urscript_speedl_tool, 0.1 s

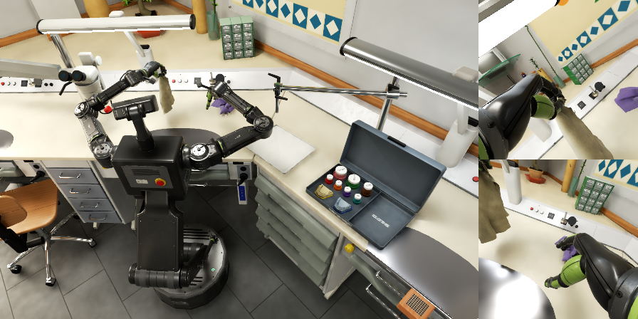R -235 1030 1470, -41 90 14, 6 -12 99, 78, tips 15 4 126, 24 96 126, 6 98 126, -10 40 65, -21 39 58. L -483 914 1589, 29 77 57, -35 64 -69, 0, tips 17 -46 121, 23 -59 125, 5 -52 123, -10 -43 56, -22 -42 51. Base. Camera 1235, -4 71 70, 100 6 0

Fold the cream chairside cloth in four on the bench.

speedl(in_tool([0.041, 0.066, 0.105, 0.02, 0.61, 0.10]), a=5) # right
rq_move(55) # right
set_thumb([0.001, -0.114, -0.024]) # right
set_index([0.000, 0.017, -0.017]) # right
set_middle([0.000, 0.000, 0.000]) # right
set_ring([0.003, 0.000, 0.015]) # right
set_little([0.004, 0.002, 0.015]) # right
speedl(in_tool([0.032, 0.024, 0.007, -0.12, 0.21, 0.25]), a=5) # left
rq_move(255) # left
set_thumb([0.000, 0.000, 0.000]) # left
set_index([0.000, 0.000, 0.000]) # left
set_middle([0.000, 0.000, 0.000]) # left
set_ring([0.000, 0.000, 0.000]) # left
set_little([0.000, 0.000, 0.000]) # left
set_base([0.000, 0.000, 0.00])
